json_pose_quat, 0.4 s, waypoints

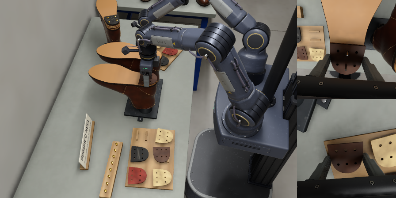R 586 -253 27, 0 0 -100, -40 -92 0, 70. L 472 100 227, 0 0 -100, 12 -99 0, 70. Base. Camera 211 971 1189, 18 -61 -77, -96 -27 -1
{"right": {"position": [0.586, -0.253, 0.027], "rotation": [0.002, -0.979, 0.203, -0.002], "gripper": 0.070}, "left": {"position": [0.472, 0.100, 0.227], "rotation": [0.000, -0.998, -0.059, -0.001], "gripper": 0.070}, "base": [0.000, 0.000, 0.000]}

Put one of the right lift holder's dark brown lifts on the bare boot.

{"right": {"position": [0.586, -0.254, 0.028], "rotation": [0.002, -0.979, 0.203, -0.001], "gripper": 0.060}, "left": {"position": [0.472, 0.099, 0.226], "rotation": [0.000, -0.998, -0.060, 0.001], "gripper": 0.082}}
